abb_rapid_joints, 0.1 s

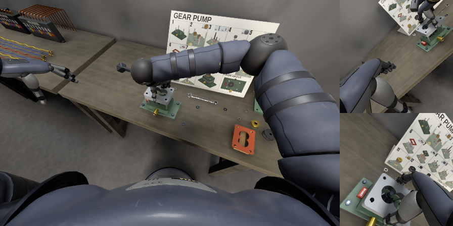R joints 94 3 -100 97 59 -96 116, 503 61 980, -1 -1 -100, 93 -36 0, 87, tips 16 -4 125, 23 98 126, 6 98 126, -10 43 56, -22 42 51. L joints 79 102 -66 121 105 -63 -10, 401 400 1092, 0 0 -100, -87 50 0, 96, tips 15 12 123, 21 -106 124, 4 -106 125, -13 -107 122, -28 -104 102. Torso joints 712. Base. Head 1 58. Camera 120 2 1409, 52 1 -85, 2 -100 0
T_ROB_R: MoveAbsJ [93.7,2.7,-100.1,97.0,59.5,-96.3,115.9], vmax, fine, tool0;
T_ROB_R: g_MoveTo 86.7;
T_ROB_R: Set_thumb [15.5,-3.9,124.6];
T_ROB_R: Set_index [23.2,97.8,125.6];
T_ROB_R: Set_middle [6.5,97.9,125.6];
T_ROB_R: Set_ring [-10.2,42.7,56.1];
T_ROB_R: Set_little [-22.1,42.2,50.8];
T_ROB_L: MoveAbsJ [78.7,101.6,-65.8,120.7,105.2,-63.5,-10.4], vmax, fine, tool0;
T_ROB_L: g_MoveTo 96.0;
T_ROB_L: Set_thumb [15.1,12.0,123.1];
T_ROB_L: Set_index [21.1,-105.7,124.2];
T_ROB_L: Set_middle [4.0,-106.2,125.3];
T_ROB_L: Set_ring [-12.5,-106.9,121.5];
T_ROB_L: Set_little [-28.1,-104.4,102.2];
Set_torso [712.4];
Set_base [0.0,0.0,0.0];
Set_head [1.3,58.4];

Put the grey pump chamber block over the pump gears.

T_ROB_R: MoveAbsJ [92.9,2.5,-100.5,97.0,58.7,-96.1,116.4], vmax, fine, tool0;
T_ROB_R: g_MoveTo 71.6;
T_ROB_R: Set_thumb [17.2,34.3,123.5];
T_ROB_R: Set_index [22.5,77.4,126.4];
T_ROB_R: Set_middle [6.3,79.7,124.3];
T_ROB_R: Set_ring [-10.5,42.2,56.0];
T_ROB_R: Set_little [-21.7,42.2,50.7];
T_ROB_L: MoveAbsJ [78.7,101.9,-65.8,120.9,105.3,-63.4,-10.4], vmax, fine, tool0;
Set_base [0.1,0.0,0.0];
